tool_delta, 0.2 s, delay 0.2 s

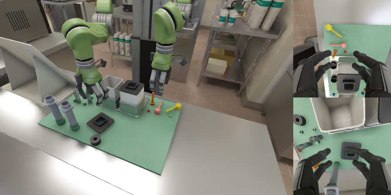R -203 405 474, -1 100 2, 87 2 -49, 56, tips 18 -36 147, 18 36 147, -18 36 147, -18 -36 146. L 71 360 514, 0 100 0, -37 0 -93, 55, tips 18 36 147, 18 -35 146, -18 -36 146, -18 35 146. Base. Camera 1353, 3 64 77, 100 -4 0

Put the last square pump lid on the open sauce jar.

R471539554498499511501t500500500i500500500m500500500r500500500 L500500500500500500501t500500500i500500500m500500500r500500500 B500500500
